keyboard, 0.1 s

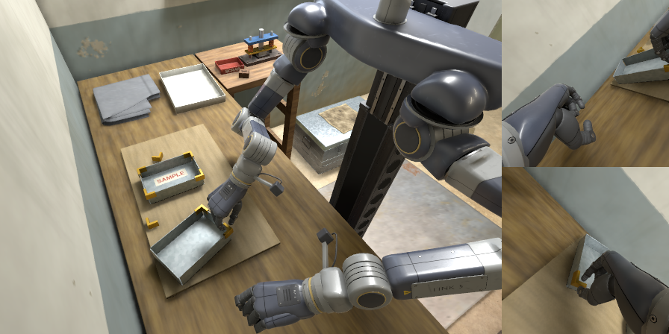R -67 690 439, -4 100 -3, -78 -5 -63, 5, tips 14 32 125, 16 60 126, 7 45 63, -10 43 56, -22 42 51. L 10 632 198, -34 94 -2, 94 34 6, 14, tips 18 -26 106, 17 -68 108, 6 -44 74, -10 -40 66, -21 -39 59. Base. Camera 761, 0 72 69, 100 0 0

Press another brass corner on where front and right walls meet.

R> r4 q2 thumb 1 1 0 index 0 1 0 middle 0 1 0 ring 0 0 -1 little 1 -1 1
